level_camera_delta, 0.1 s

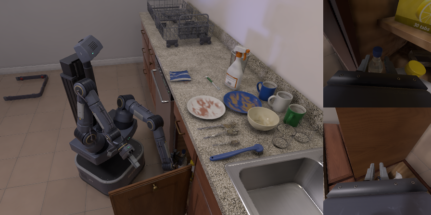R -137 1035 766, 63 51 -58, -38 86 34, 14. L 159 1329 1084, 49 40 77, 85 0 -53, 42. Camera 1555, 0 62 78, 100 0 0

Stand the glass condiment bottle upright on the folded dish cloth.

R500500500 L510502517500500500500
